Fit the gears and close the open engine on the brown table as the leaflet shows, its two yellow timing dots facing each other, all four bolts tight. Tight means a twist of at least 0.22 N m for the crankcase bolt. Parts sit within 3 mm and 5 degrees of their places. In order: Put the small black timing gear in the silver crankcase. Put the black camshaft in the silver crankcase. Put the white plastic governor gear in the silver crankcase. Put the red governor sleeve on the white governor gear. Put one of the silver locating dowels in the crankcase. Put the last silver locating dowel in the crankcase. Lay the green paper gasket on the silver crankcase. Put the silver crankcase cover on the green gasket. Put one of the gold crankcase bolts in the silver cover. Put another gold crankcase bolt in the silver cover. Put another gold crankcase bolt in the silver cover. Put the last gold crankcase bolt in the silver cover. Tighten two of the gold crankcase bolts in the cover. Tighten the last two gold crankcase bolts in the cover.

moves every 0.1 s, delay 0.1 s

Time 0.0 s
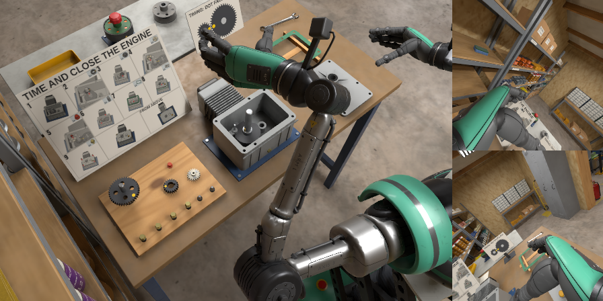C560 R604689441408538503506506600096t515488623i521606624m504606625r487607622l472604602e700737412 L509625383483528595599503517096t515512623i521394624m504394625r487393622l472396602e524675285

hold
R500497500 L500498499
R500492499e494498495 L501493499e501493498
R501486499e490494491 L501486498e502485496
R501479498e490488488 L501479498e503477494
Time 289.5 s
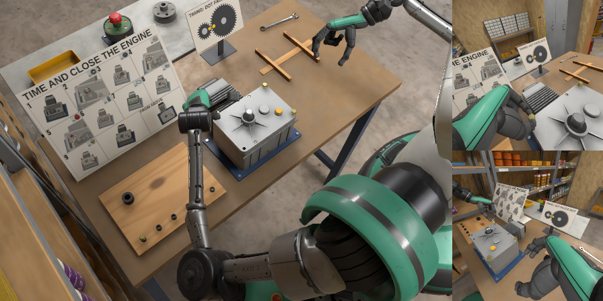C560 R576704446476582448409500542057t515511624i524582625m506583626r490540566l478539559e675681410 L495721408536590524543507410002t516467624i516444626m507455563r490457556l478459551e498689290

L498503501497500497500
L498504501497500498500
L499503501
hold
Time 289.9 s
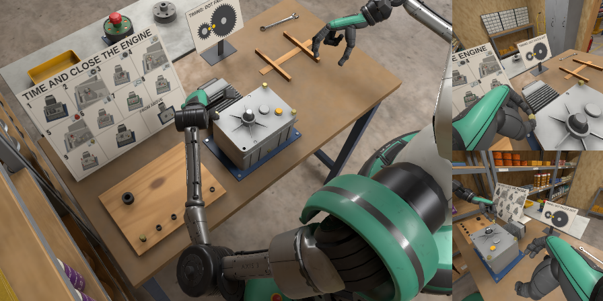C560 R576704446476582448409500542057t515511624i524582625m506583626r490540566l478539559e675681410 L495722408538590521543503410002t516467624i516444626m507455563r490457556l478459551e498689292

L500502500500500499500
hold
L500501500
L500501500
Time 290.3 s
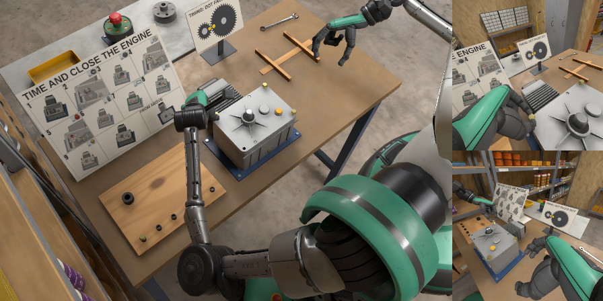C560 R576704446476582448409500542057t515511624i524582625m506583626r490540566l478539559e675681410 L495723408539590521543502410002t516467624i516444626m507455563r490457556l478459551e498689292

hold
L500501499
hold
hold
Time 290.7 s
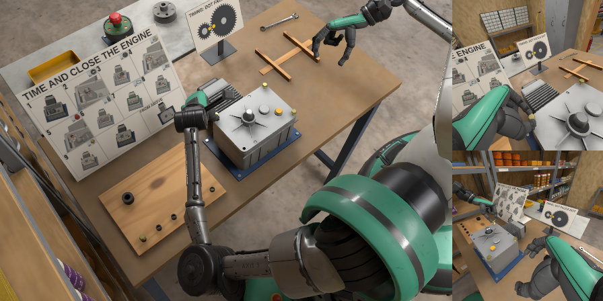C560 R576704446476582448409500542057t515511624i524582625m506583626r490540566l478539559e675681410 L495723408539590521543502410002t516467624i516444626m507455563r490457556l478459551e498690292

hold
L500500500
hold
L500501500
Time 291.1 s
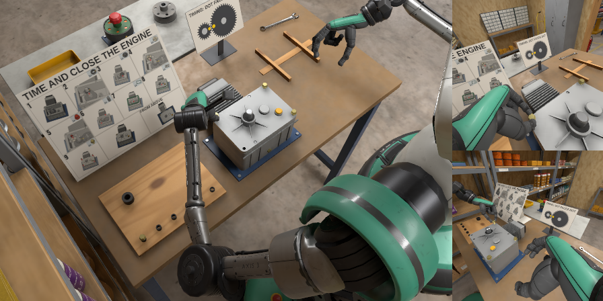C560 R576704446476582448409500542057t515511624i524582625m506583626r490540566l478539559e675681410 L495723408539590521543502410002t516467624i516444626m507455563r490457556l478459551e498690292

hold
L500501500
L500501500
L500502500
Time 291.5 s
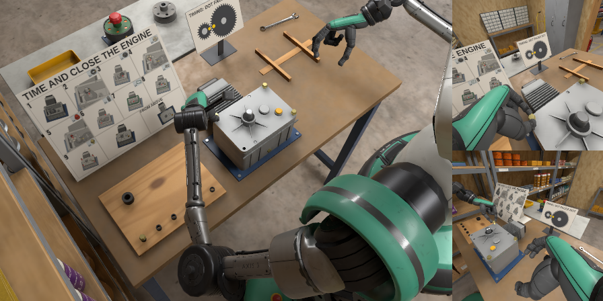C560 R576704446476582448409500542057t515511624i524582625m506583626r490540566l478539559e675681410 L495724408539590521543502410002t516467624i516444626m507455563r490457556l478459551e498690292

L500503500
L500504500
L500504500t500490497
L500504500
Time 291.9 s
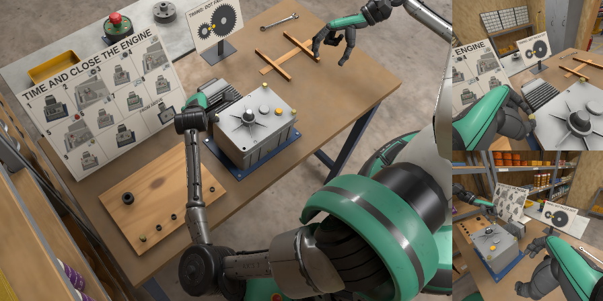C560 R576704446476582448409500542057t515511624i524582625m506583626r490540566l478539559e675681410 L495725408539590521543502410002t516467624i516444626m507455563r490457556l478459551e498690292

L500503500
L500502499
L500503499
hold
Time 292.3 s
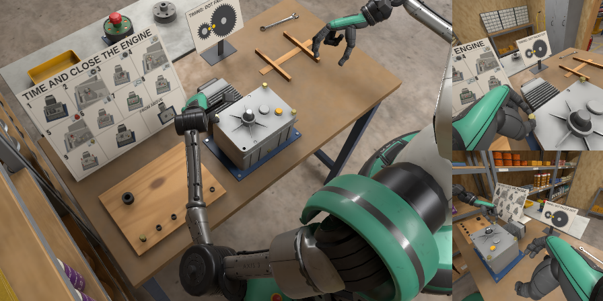C560 R576704446476582448409500542057t515511624i524582625m506583626r490540566l478539559e675681410 L495726408539590521543502410002t516466624i516443626m507455563r490457556l478459551e499690292

L500499500
hold
L500500500
hold
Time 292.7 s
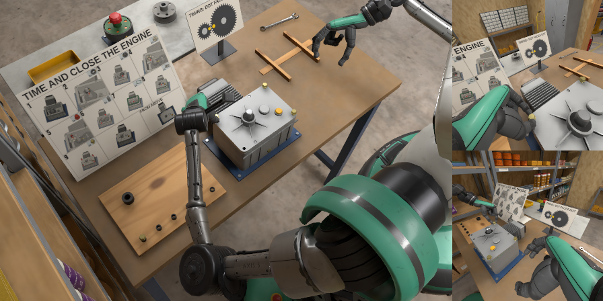C560 R576704446476582448409500542057t515511624i524582625m506583626r490540566l478539559e675681410 L495726409539590521543502410002t516467624i516443626m507455563r490457556l478459551e499690292

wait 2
Lt500495499i501505499
L500500499t500499500i500500501
Lt500501500i500499500
Lt500502500i500499499
Lt500503500i500499499
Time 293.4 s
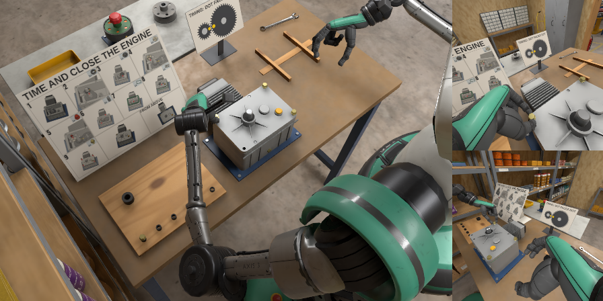C560 R576704446476582448409500542057t515511624i524582625m506583626r490540566l478539559e675681410 L495726408539590521543502410005t515468624i516441626m507455562r490457556l478459551e499690292

Lt500503500i499498500
Lt500505500i499491499m500501504r500502504l500501501
Lt500503500i499492499l501502505
Li500495500m500501507r500502507l500501504
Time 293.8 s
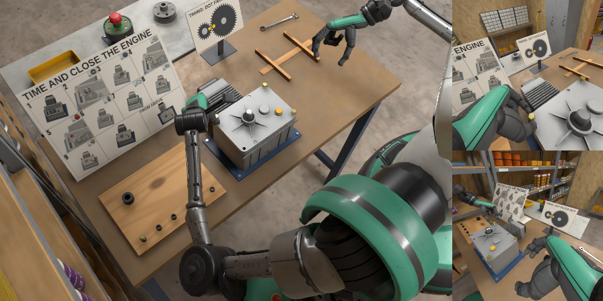C560 R576704446476582448409500542057t515511624i524582625m506583626r490540566l478539559e675681410 L495726408539590521543502410012t515473624i515434625m507456566r490458559l478460553e499690292

Lm500500505r500500504
L500499500i500501500r500500503l500500502
L500498500m500500502r500500502
L499495500m500500502r500500502
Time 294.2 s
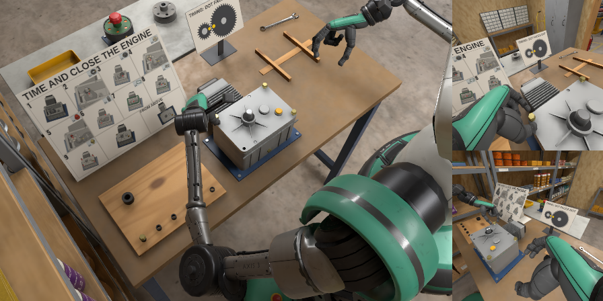C560 R576704446476582448409500542057t515511624i524582625m506583626r490540566l478539559e675681410 L495726408539590521543502410013t515473624i515433625m507457571r490459563l478460557e499690292

L499491500m500500502r500500502l500500502
L500487500m500500502
L500484500m499500502r500501501
L500484500r500501501l501500501
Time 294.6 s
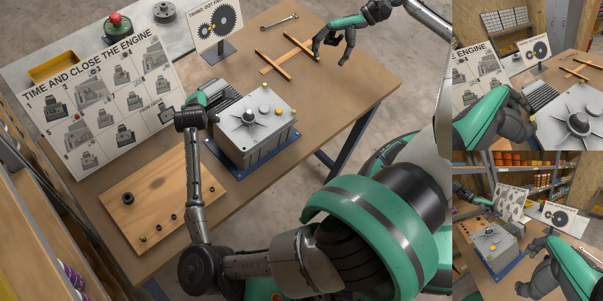C560 R576704446476582448409500542057t515511624i524582625m506583626r490540566l478539559e675681410 L495722408539590521543502410013t515473624i515434625m507457573r490459565l478460558e498690292

L500487500
L500492500
Ll500501501
hold
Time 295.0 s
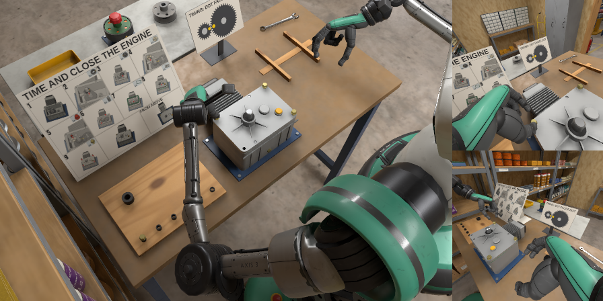C560 R576704446476582448409500542057t515511624i524582625m506583626r490540566l478539559e675681410 L495718408539590521543502410013t515473624i515434625m506457574r490460566l479460559e497688293

hold
L499495496501499501500t500501500i500499500
L496490491503497503500
L490485480506494505500
L485484471509492506500
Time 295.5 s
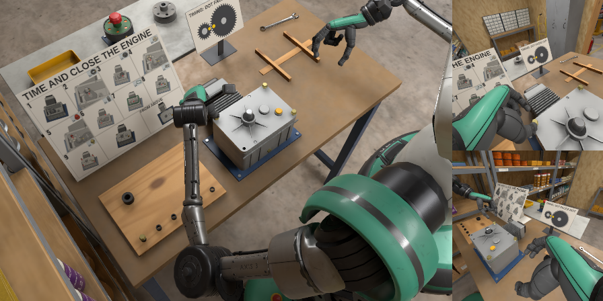C560 R576704446476582448409500542057t515511624i524582625m506583626r490540566l478539559e675681410 L494716407537590523545504411014t515474624i515433625m506457574r490460566l478461560e496688290

L482488464510490507500
L480493460510490508500
L478498456510489509500
L476500453510489510500
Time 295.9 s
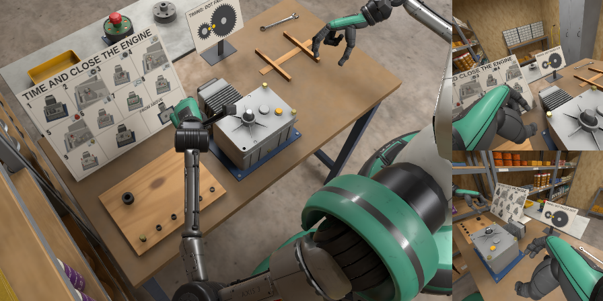C560 R576704446476582448409500542057t515511624i524582625m506583626r490540566l478539559e675681410 L485711392521589540556523420014t515474624i515433625m506457574r490460566l478461560e498683265

L476503453510489510500
L477505455510489510500
L478510458508489509500
L478514460505488507500
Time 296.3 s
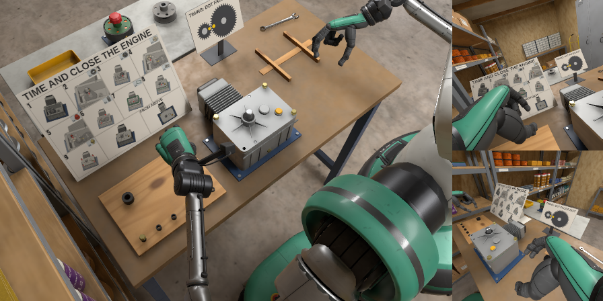C560 R576704446476582448409500542057t515511624i524582625m506583626r490540566l478539559e675681410 L477711376504585553562540432014t515474624i515433625m506457574r490460566l478461560e504678250

L477518460499488503500
L476520459495487499500
L474521458491487494500
L472522458489487491500
